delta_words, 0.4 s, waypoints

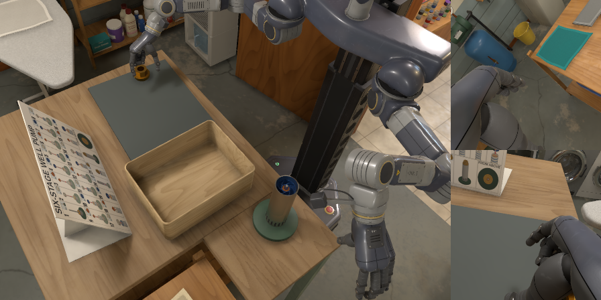R -248 1004 1071, 15 90 -41, -94 0 -34, 50, tips 15 3 125, 15 91 126, 6 44 74, -10 40 66, -21 39 59. L 304 795 275, 0 100 0, -21 0 98, 96, tips 15 12 123, 21 -106 124, 4 -106 125, -13 -107 122, -28 -104 102. Base. Camera 1126, 4 81 58, 100 -5 0

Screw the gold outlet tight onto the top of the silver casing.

R left 36 down 28 away 98 tipaway 0t500499500i500500500r500501499l500500500 L right 0 B500500500
